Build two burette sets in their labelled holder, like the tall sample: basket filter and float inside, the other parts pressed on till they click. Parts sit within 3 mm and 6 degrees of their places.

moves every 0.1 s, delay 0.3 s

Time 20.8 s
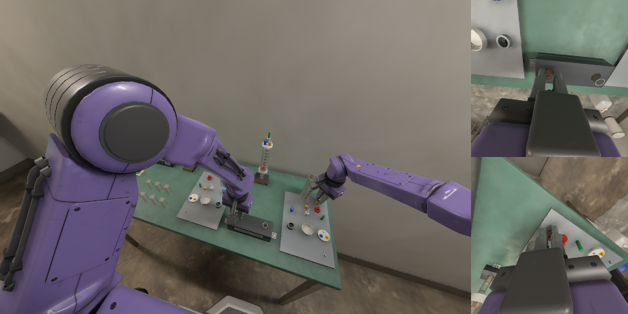C543 R590652342500600500545500411011e606562267 L498642321500600500592500461019e466518285

R498452498 L474495516500516500534
R491444492 L471500518500517500500
R482446484500499500500 L470503519500518501500
R471459473500494500500 L471505519500518501500
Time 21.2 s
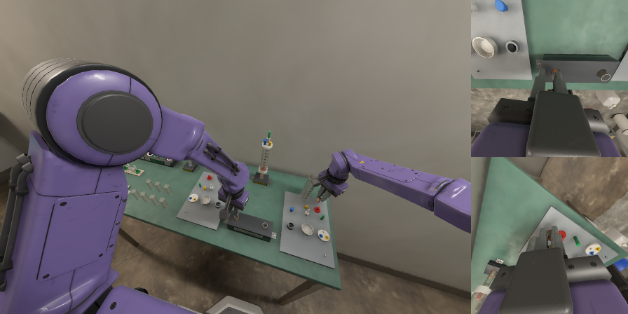C543 R590642342500600500545500411011e606558265 L493639325500600500586500449019e459517287

R461475463500488500500e506475479 L471506519500518501500
R454491457499482500500 L471506519500518500500
R449501456499479500500 L470506519500518500500
R445506460499477500500 L470507519500518500500
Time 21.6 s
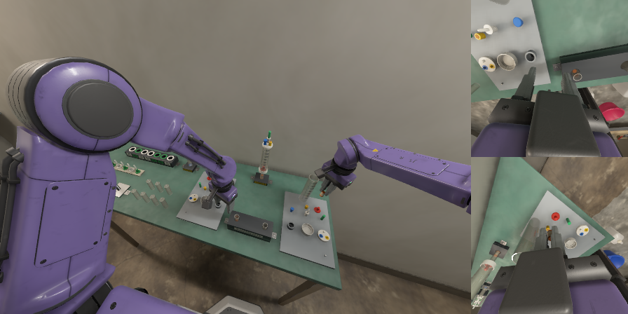C543 R582627335500600501550501414011e609548258 L483640331500600500573500432053e451518292

R442508464499477501500 L471508519500518500500
R439508471499477501500 L471510519500518500500
R437509476499477501500 L472511518500517500500
R435509483500477500500 L475514515500516501500
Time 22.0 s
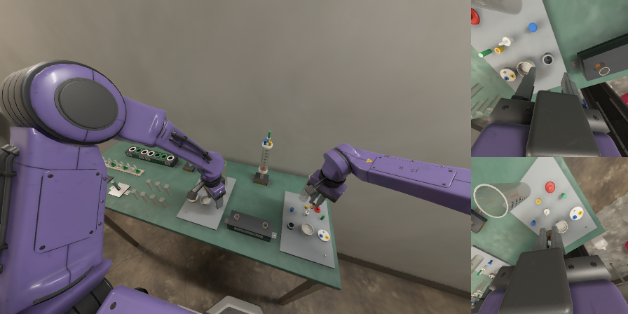C543 R565628322501600501570500429011e609544256 L474642338500600500557500418053e442520297

R434509488500477500500 L480516512501514501500
R436510492500478500500 L488513508501509500500
R441512494500480501500 L494508504
R454515495500485501500
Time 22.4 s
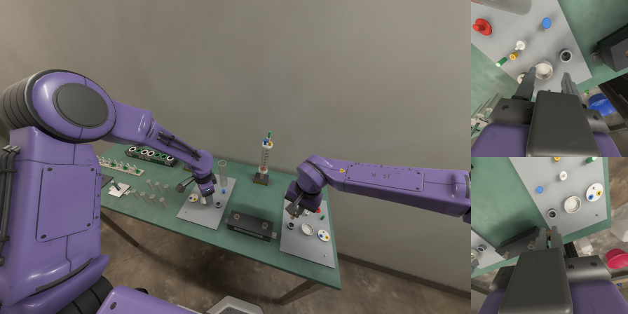C543 R544630315501600500586499449011e601543263 L465646343500600499541500409053e436525302

R468516497500490501500
R483513498
hold
hold
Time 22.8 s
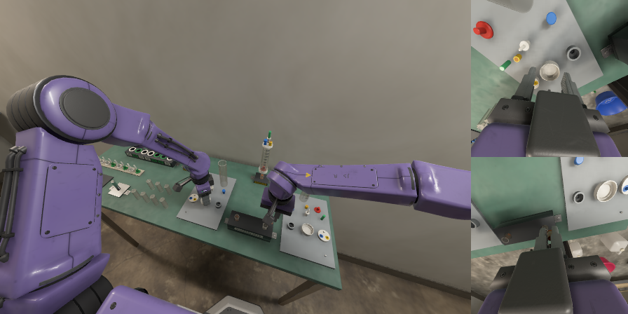C543 R527634314501600500594499467011e591545272 L464648344500600500537500407053e434526303

hold
hold
R500502500 L500505500
R500504500 L500509500
R500507500 L500512500
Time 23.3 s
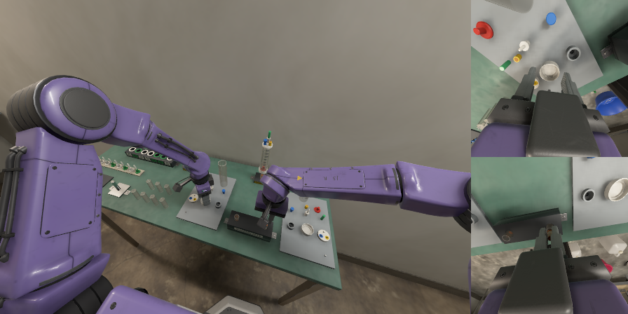C543 R525636314500600500595500469011e590546274 L464648344500600500537500407053e434526303

R500510500 L500512500
R500513500 L500512500500501500500
R500515500 L500512500
hold
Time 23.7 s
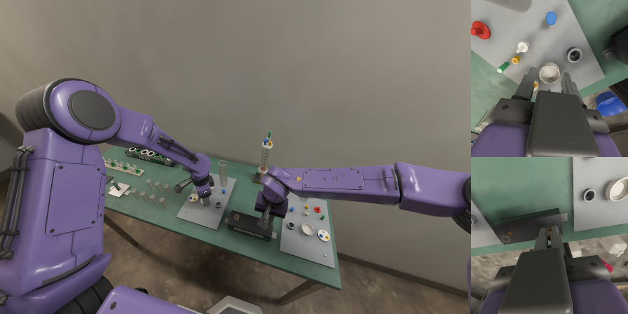C543 R525637314500600500595500468011e590547274 L464650344500600500537500407053e435527304

R500507499
hold
R500501499 L500501499
hold
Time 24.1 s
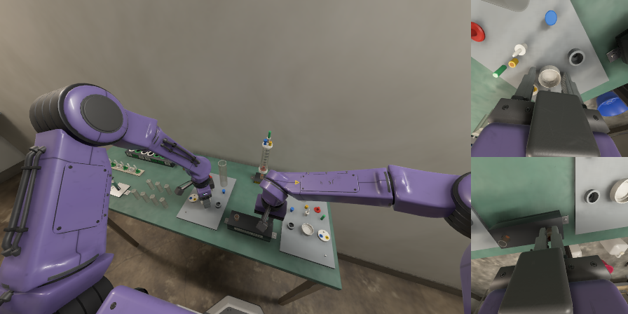C543 R525641314500600500595500468011e589549275 L464654344500600500537500407053e436529306

hold
hold
R500501500500499500508 L500501500500500500477
hold
hold
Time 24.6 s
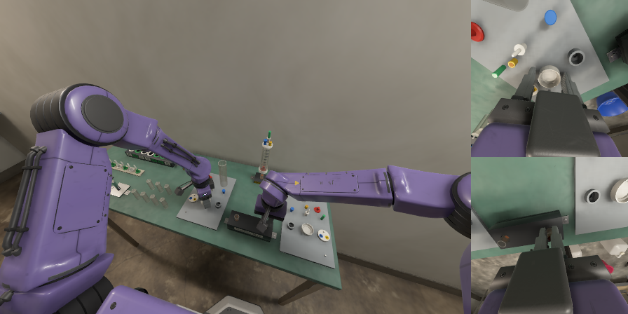C543 R525642314500600500595500468011e589549275 L464654344500600500537500407053e436529306

hold
hold
hold
hold
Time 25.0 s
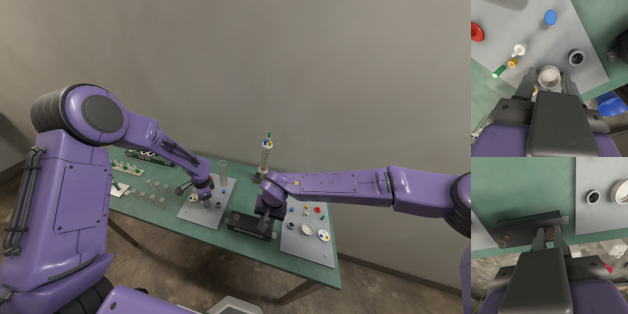C543 R525642314500600500595500469019e589549275 L464654344500600500537500407045e436529306

hold
R502500500500502500500 L500499500
R511496499500507500500 L500489500
R523492499500513500500 L503478498
R535493498500519500500 L513470491
R542498497500522500534 L527468481
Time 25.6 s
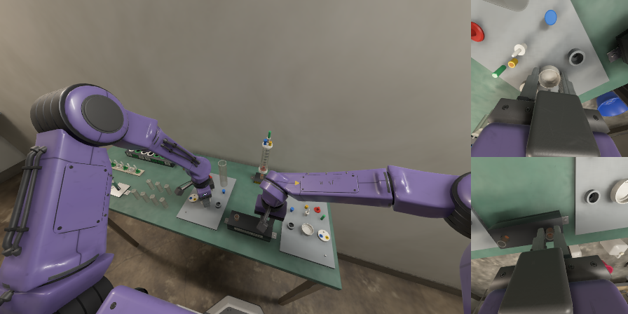C543 R526641314500600500594500467019e590549275 L464653344500600500537500407042e436529305

R545503496500524500500 L539471473e517479480
R546506497500524500500 L547476468e522482480
R546507498500524500500 L549480465
R545508497500524500500 L550483465
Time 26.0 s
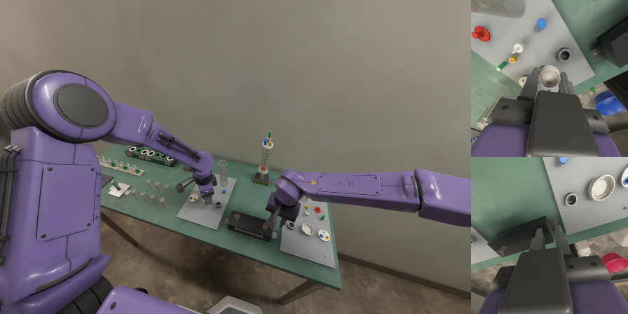C543 R538640313500600500584500446053e599548268 L471643340500600501537500407042e438522299

R545509497500524500500 L549485465
R544510497500524500500 L547489467
R540515498500522500500 L538496473
R534518498499520499500 L528504481
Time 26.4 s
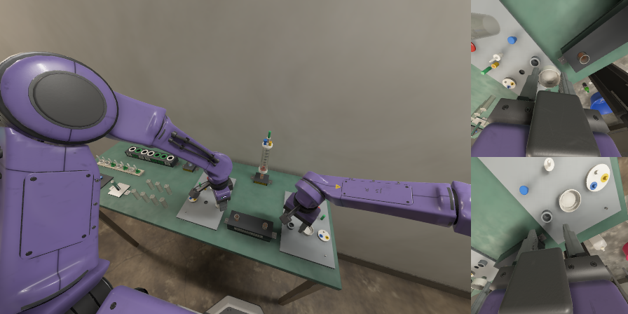C543 R553642312500600500566501425053e608549260 L487636328500600500537501407042e447517292

R522516499499513499500 L516506489
hold
hold
hold
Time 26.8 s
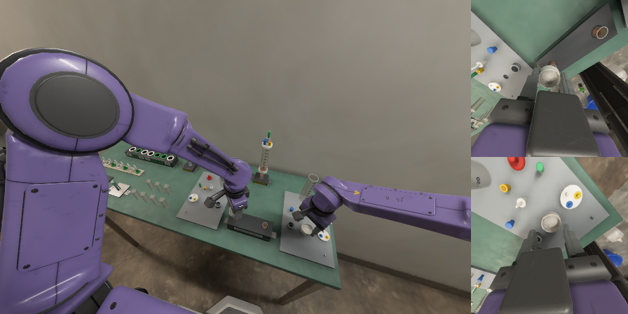C542 R564646311500600500548500413053e612551256 L497635321500600500537500407042e452516289

hold
hold
R500505500 L500503501
R500509500 L499505501
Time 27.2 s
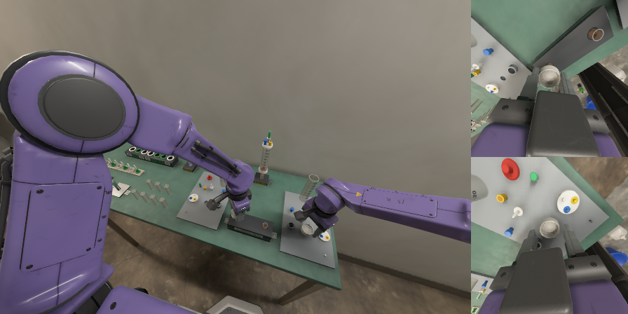C543 R566648311500600500545500411053e613552255 L498636320500600500537500407042e454516289

R500512500 L499508500
R500512500 L499511500
R500512500 L500516499
R500511500 L500518500
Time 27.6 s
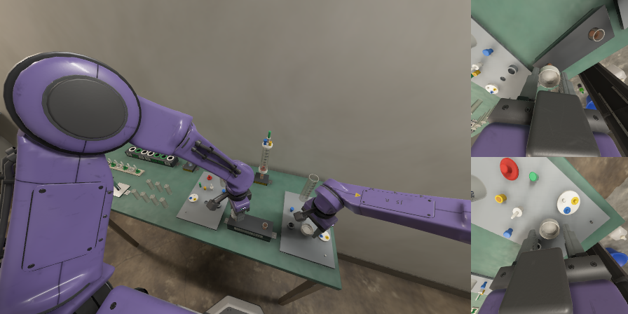C543 R566650311500600500546500411053e613553255 L498637320500600500537500407042e455517290

R500509500 L500515500
hold
R500503502 L499514500
L499513500
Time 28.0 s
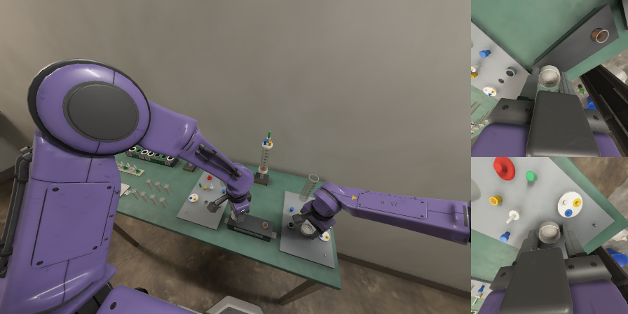C542 R566653311500600500546500411053e613555257 L498640321500600501537500407042e456518291

L499508500
L499503500
L499501500
hold
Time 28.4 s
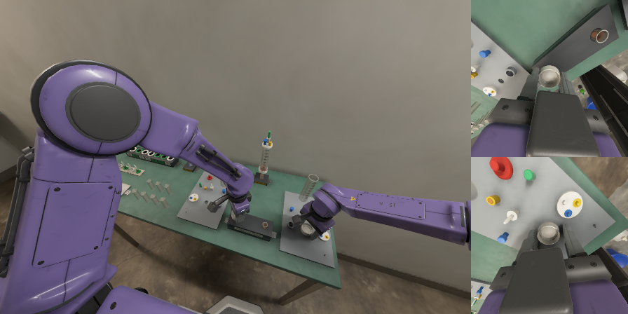C542 R566654311500600500546500411053e613555258 L498640321500600501537501407042e457518292

hold
hold
hold
hold
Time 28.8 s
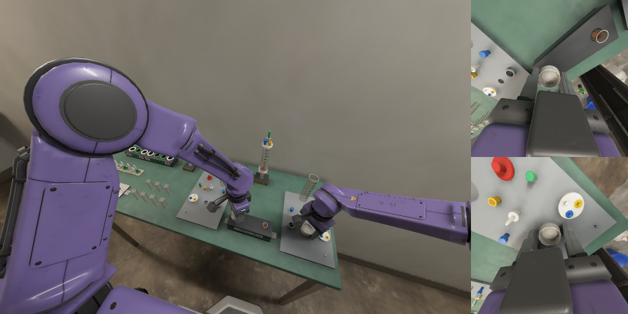C543 R566654311500600500546500411053e613555257 L498639320500600500537500407042e456518290

R500501500500501500477 L499501500499499501510
L499501500500499501508
hold
L500501500500500500500
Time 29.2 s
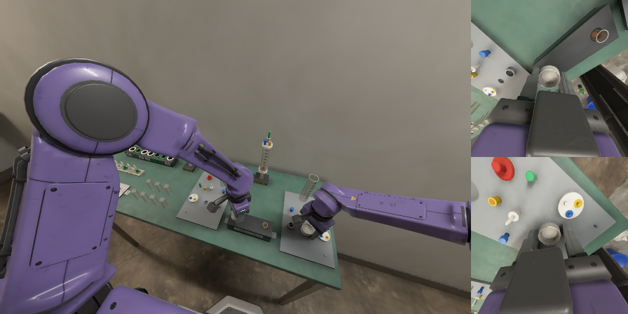C543 R566654311500600500545500411042e613555257 L498639320500600500537500407043e456518290

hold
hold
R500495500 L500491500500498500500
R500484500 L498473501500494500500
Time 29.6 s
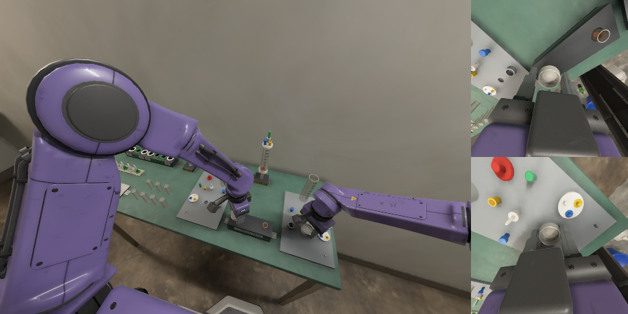C543 R566654311500600500545500411042e613555257 L498640320500600500537500407050e456518290

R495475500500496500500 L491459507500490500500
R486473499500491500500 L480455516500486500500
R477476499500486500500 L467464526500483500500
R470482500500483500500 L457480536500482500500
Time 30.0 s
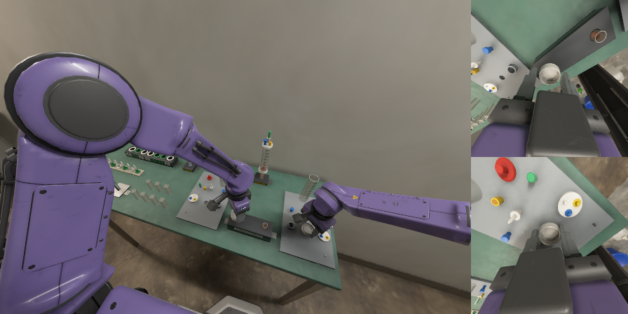C543 R566650311500600500545500411042e613553255 L497633320500600500542500409050e453515287

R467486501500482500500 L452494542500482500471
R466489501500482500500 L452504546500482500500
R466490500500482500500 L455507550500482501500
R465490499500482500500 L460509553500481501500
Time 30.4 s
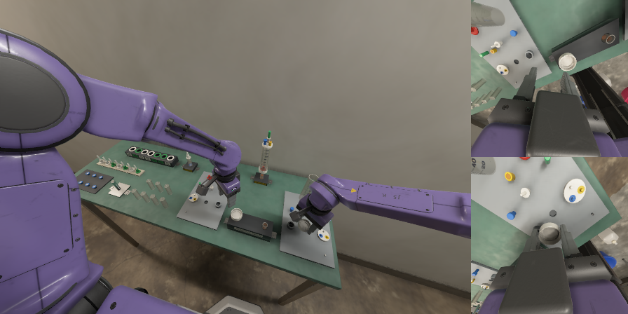C542 R557642311500600500560500420042e610549258 L485623331500600500559500419038e443512286

R465490499500482500500 L467509558500481501500
R465491500500482501500 L473510561501482500500
R465491500500482501500 L480513563501482500500
R465492500500482501500 L484517563501482500500
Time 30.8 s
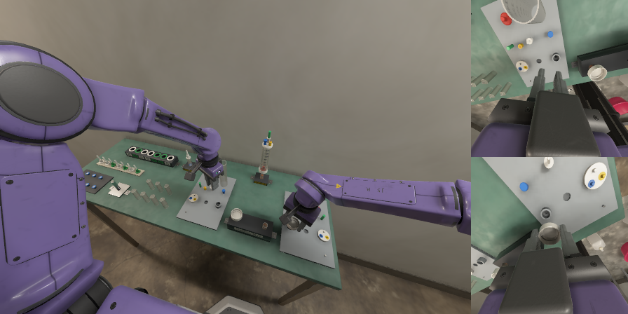C542 R546638311501600500576500434042e604547263 L472626349500600499575499434021e440517293

R465493500500482500500 L488526558501482501500
R465494500500482500500 L491538550501482500500
R468498500500483500500 L495546537501483500500
R474503500500486500500 L497548523501486500500
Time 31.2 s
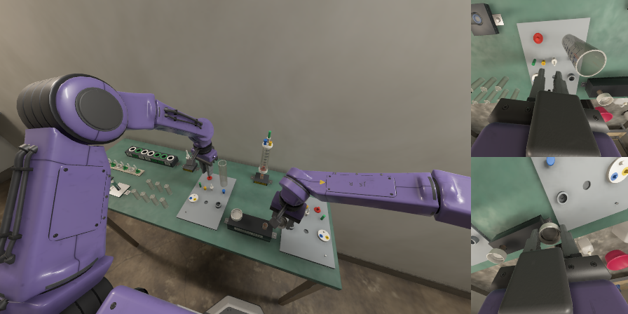C543 R536636311500600500586500449042e599546267 L466629367500600499586499449021e440525302

R483507500500491500500 L500539511501490500500
L501524504
hold
L501503500501499500500
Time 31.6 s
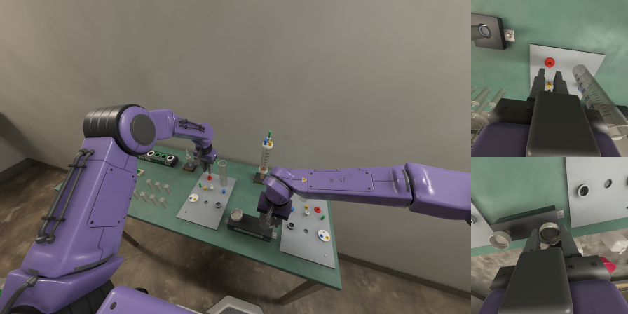C543 R525635311500600500594500467042e591545272 L464645379500600499594500467021e445542313

hold
hold
R500502500 L500504500
R500504500 L500507499
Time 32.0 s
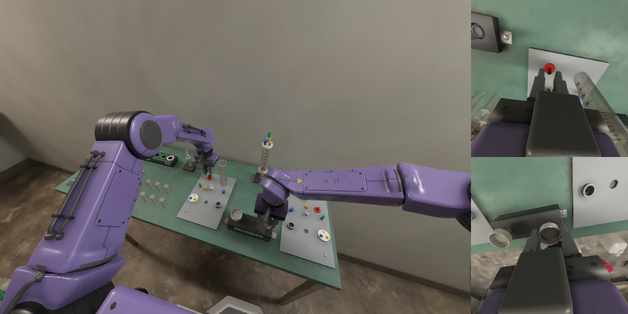C543 R524636311500600500595500469042e590546273 L464647379500600500595500469021e445543314

R500508500500499500500 L500510499
R500511500 L500511499
R500516500 L500511500
R500519500 L500510500
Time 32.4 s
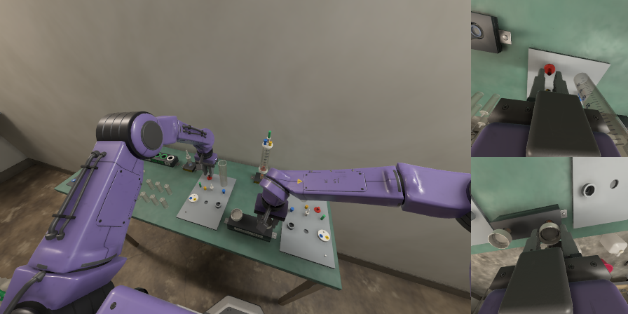C543 R524637311500600500595500469042e590546274 L464649379500600500595500469021e445544314

R500516500 L500507500
hold
hold
R501514500
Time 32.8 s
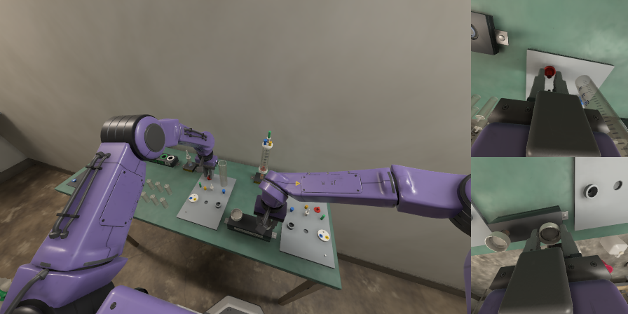C542 R524640312500600501595500469042e590548275 L464652379500600500595500469021e446546316

R501508500
R501503499
R501502499
hold
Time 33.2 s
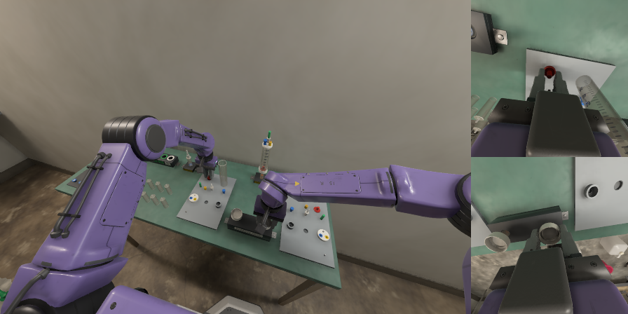C542 R524640312500600501595500469042e589548275 L464652379500600500595500469021e446546316

hold
R500501499
hold
hold
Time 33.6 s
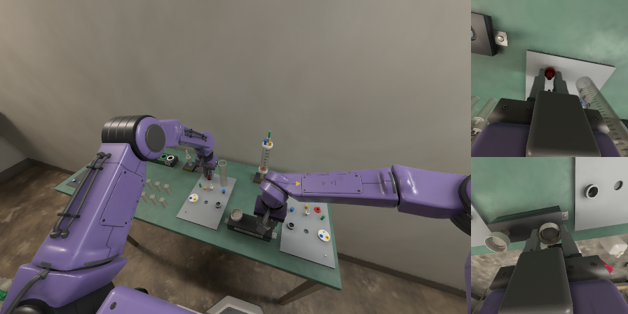C543 R524639312500600500595500469042e590548274 L464652379500600500595500469021e446546315

R500502500499500500510 L500501500500500500487
R500502500500500500508
hold
hold
L500501500500500500497
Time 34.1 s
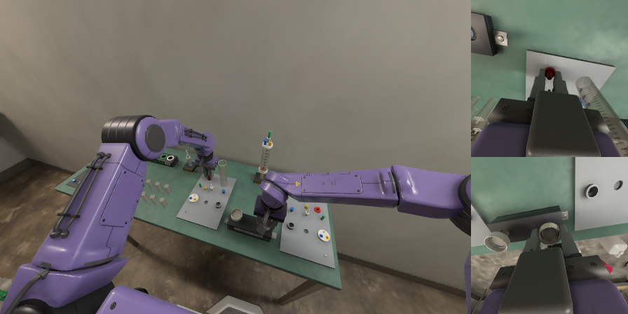C543 R524639311500600500595500469042e590548274 L464652379500600500595500469009e446546315

R500500500 L500501500500500500505
R501496500 L500499500
R502480500 L500492500
R506464499 L500482499
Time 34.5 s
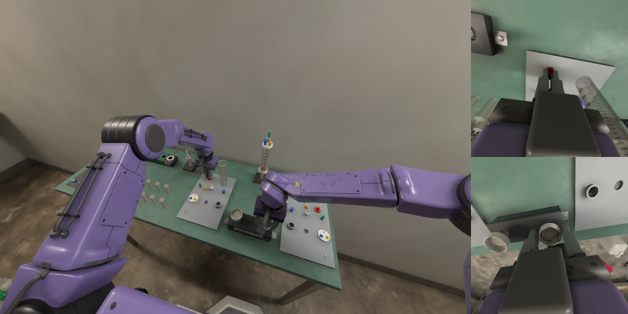C543 R524640312500600500595500469050e589548274 L464652379500600500595500469008e446546315

R519454499500499500500 L501464496
R534456498 L502449491e492465482
R550469497499498500500 L504441479
R560484498499498500471 L507445466
